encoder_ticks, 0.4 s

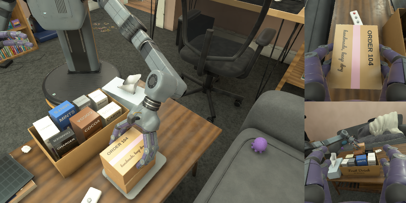R joints -11 36 4 130 -86 42 -125, 544 -73 343, 58 81 -7, 79 -58 -22, 151, tips 22 -87 176, 22 87 176, -22 87 176, -22 -87 176. L joints 65 33 -33 27 -103 72 -158, 884 385 138, 43 -42 -80, -71 -70 -1, 114, tips 22 69 177, 22 -64 176, -22 -64 177, -22 68 176. Torso joints 292. Camera 1269 421 755, -72 7 -70, 8 100 2
1920,2457,2097,3529,1070,2531,620,151,22,-87,176,22,87,176,-22,87,176,-22,-87,176,2785,2428,1669,2361,882,2865,256,114,22,69,177,22,-64,176,-22,-64,177,-22,68,176,292

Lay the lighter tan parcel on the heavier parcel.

1920,2457,2096,3529,1070,2531,620,151,22,-87,176,22,87,176,-22,87,176,-22,-87,176,2786,2427,1669,2359,881,2864,254,112,22,69,177,22,-64,176,-22,-64,176,-22,68,176,292
